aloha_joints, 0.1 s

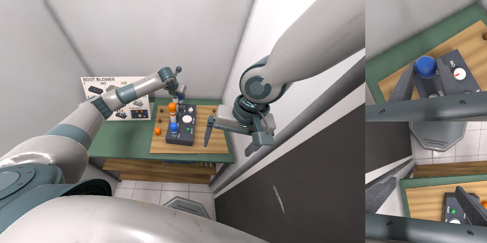R joints 158 -3 -146 140 154 -22 58, 353 -74 327, 0 0 -100, 0 100 0, 128. L joints 59 37 -61 98 -136 78 43, 757 203 175, 54 -9 -84, -17 -98 0, 43. Torso joints 788. Camera 129 21 707, 61 16 -78, 26 -97 0
[1.038, 0.639, -1.058, 1.718, -2.370, 1.357, 0.748, 0.33, 2.758, -0.057, -2.548, 2.443, 2.682, -0.383, 1.005, 1.00, 0.788]

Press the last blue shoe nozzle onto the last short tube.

[1.037, 0.639, -1.057, 1.714, -2.368, 1.354, 0.745, 0.25, 2.758, -0.057, -2.548, 2.442, 2.682, -0.383, 1.005, 1.00, 0.788]
